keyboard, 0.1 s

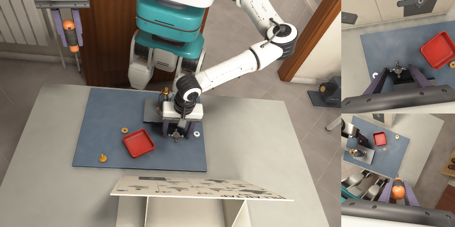R -233 501 621, 0 100 0, -97 0 -23, 32. L 118 785 494, 0 100 0, -100 0 -1, 76. Base. Camera 811, 10 79 60, 99 -12 0

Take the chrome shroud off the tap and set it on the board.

R> x32 L> r7
